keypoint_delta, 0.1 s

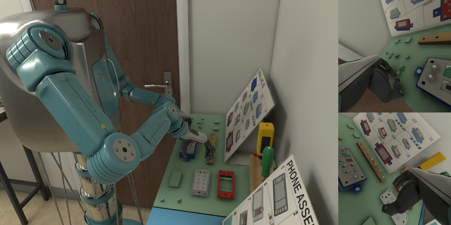R 69 553 726, 0 100 0, 99 0 12, 64, tips 15 7 124, 21 86 125, 4 86 125. L 38 625 1025, 1 100 1, -62 1 -78, 10, tips 18 -29 106, 19 -63 107, 6 -45 65. Base. Camera 624, -3 45 89, 100 6 0

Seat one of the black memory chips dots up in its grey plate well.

R500500500t500499500i500500500m500499500 L500482500503501503497501496t500499500i499500500m500501504
